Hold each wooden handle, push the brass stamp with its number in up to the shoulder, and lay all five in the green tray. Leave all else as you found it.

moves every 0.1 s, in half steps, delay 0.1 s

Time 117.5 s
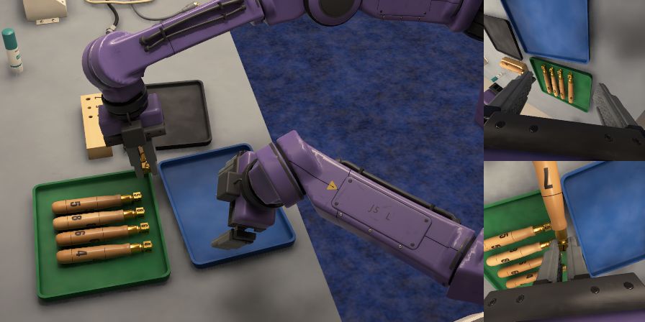C542 R459726492513599500597487520013e530659519 L491711454460579546492547412094e586676389

R489506514500446504500
R489504514500446504500
R487504513500446504500
R486504510500446504500
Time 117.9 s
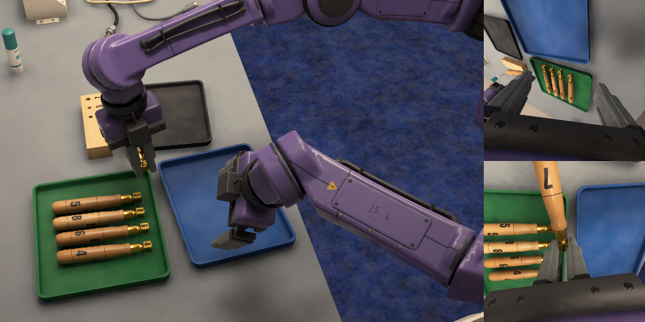C542 R457727494511599503588489547013e530659520 L491711454460579546492547412094e586676388

R486506510500446504500
R486506510497446505500
R485506512497446505500
R485506512497446505500
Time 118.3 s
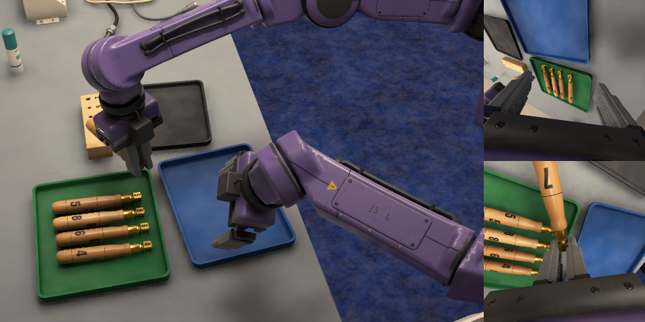C542 R455728496508600505571491570013e529660520 L491711454460579546492547412094e586676388

R487504513498446503500
R490506512498446503500
R491506513498446503500
R493506515496444502500
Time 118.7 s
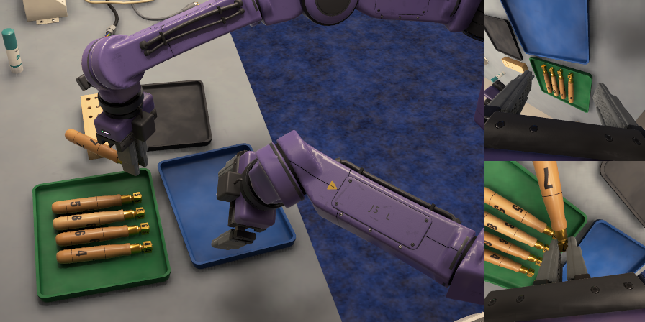C542 R453729497504600505549494587013e529660522 L491711454460579546492547412094e586676388

R496504514496444502500
R496504514496446502500
R496504514496446502500
R496506514496446502500
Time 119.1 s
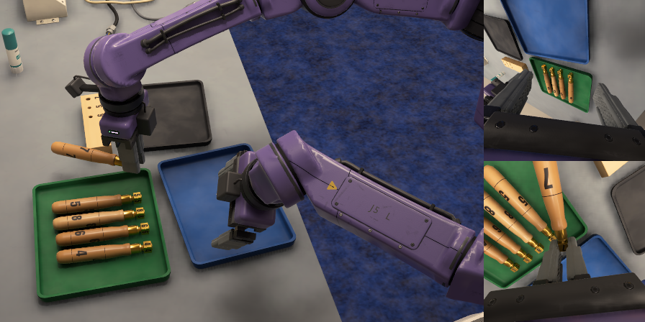C542 R452730500502600504521496598013e529658524 L491711454460579546492547412094e586676388

R496508514494446501500
R496510514494450501500
R497520512494458501500
R498532511497468501500
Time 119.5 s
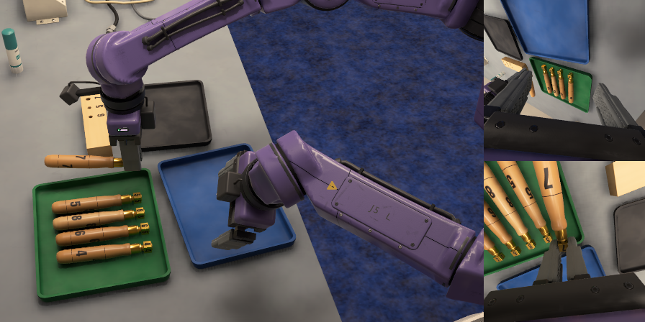C542 R452731502501600502493498600013e529658528 L491711454460579546492547412094e586676388

R498548506497478501500
R499558502
R500558500
R500550500
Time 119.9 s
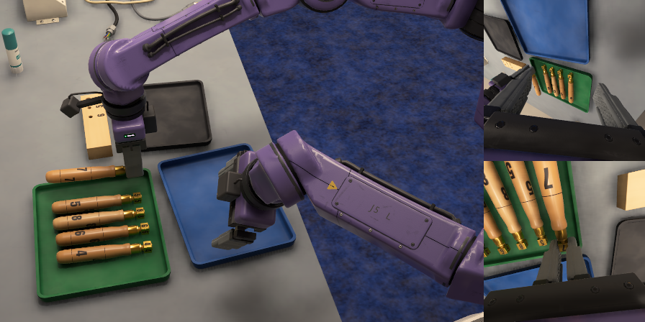C542 R451737503500600500479500598013e528660529 L491711454460579546492547412094e586676388

R500534500
hold
hold
hold
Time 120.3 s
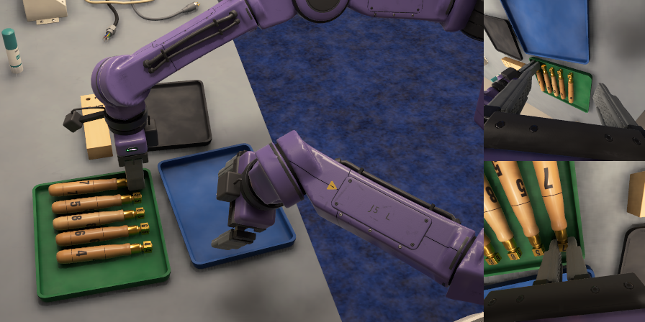C542 R451744503500600500478500598013e527664528 L491711454460579546492547412094e586676388

hold
R500500500500500500510
R500500500500500500507
hold
hold
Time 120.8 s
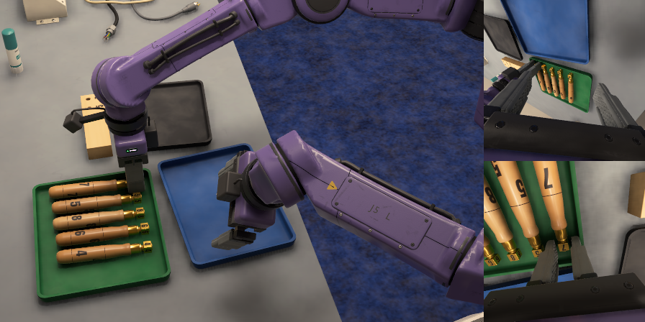C542 R451744503500600500478500598020e527664528 L491711454460579546492547412094e586676389

R502490501
R503472499
R509446501
R518418505
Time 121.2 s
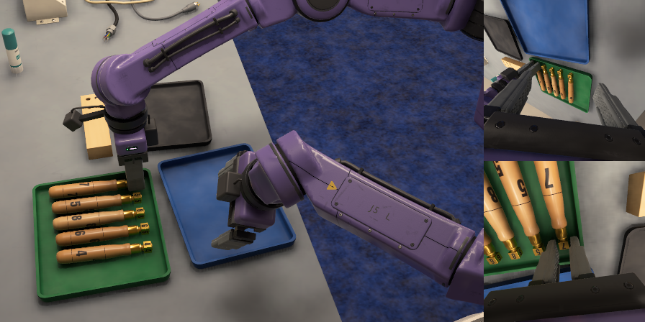C542 R451742503500600500478500598020e527663529 L491711454460579546492547412094e586676389

R532396509500500500540
R547380511500500500540
R556382512500500500540e545386538
R555396511501500498534e543404532
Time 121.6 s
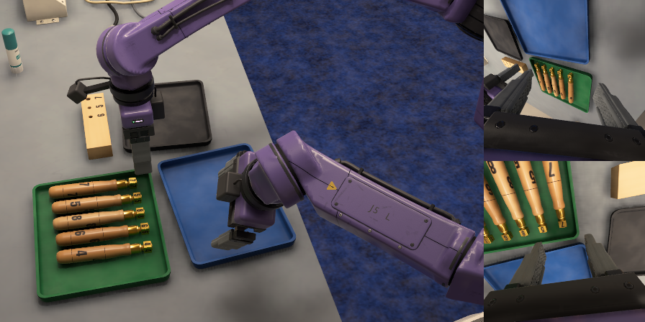C542 R456727504500600500478500598071e530651533 L491711454460579546492547412094e586676389

R543424511
R526454507
hold
hold
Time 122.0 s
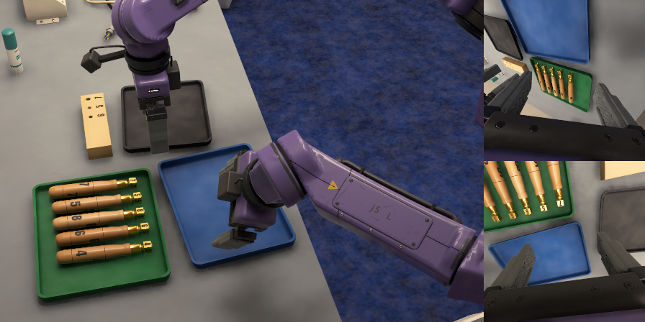C542 R462715505500600500478500598094e536638537 L491711454460579546492547412094e586675389

hold
R501500498 L501500498
hold
hold
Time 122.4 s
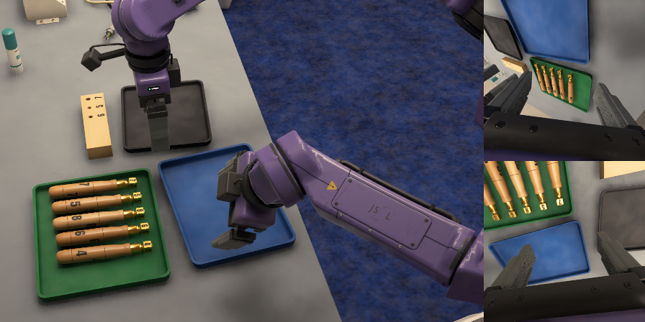C542 R462715506500600500478500598094e536638538 L491711454460579546492547412094e586675388

L500500500
hold
hold
hold
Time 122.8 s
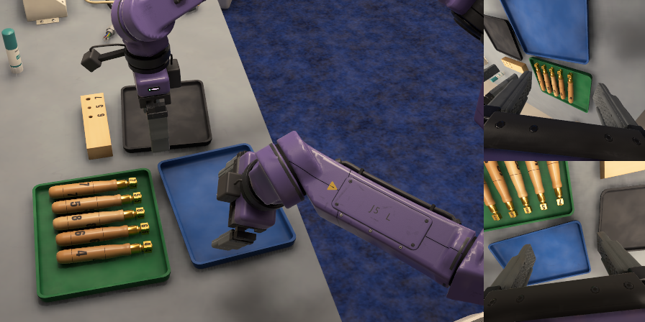C542 R462715505500600500478500598094e536638538 L491711454460579546492547412094e586676388

done
